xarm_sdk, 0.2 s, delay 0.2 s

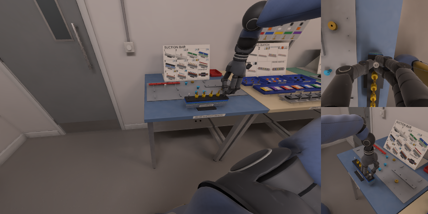R 449 -667 92, 0 0 -100, -93 38 0, 1, tips 0 -13 177, 15 11 178, -15 10 178. Base. Camera 128 -47 429, 69 -36 -63, -47 -88 0
arm.set_servo_cartesian([448.5, -667.2, 92.2, 179.8, -0.2, -112.1])
arm.set_gripper_position(5)
arm.move_thumb(0.0, -12.9, 176.6)
arm.move_index(15.2, 10.7, 178.4)
arm.move_middle(-15.2, 10.4, 177.9)
base.move(0.0, 0.0, 0.0)

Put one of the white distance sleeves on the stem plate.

arm.set_servo_cartesian([448.4, -667.6, 82.6, 179.8, -0.2, -112.1])
arm.set_gripper_position(2)
arm.move_thumb(0.0, -7.3, 174.4)
arm.move_index(15.2, 5.1, 176.3)
arm.move_middle(-15.2, 6.9, 176.5)
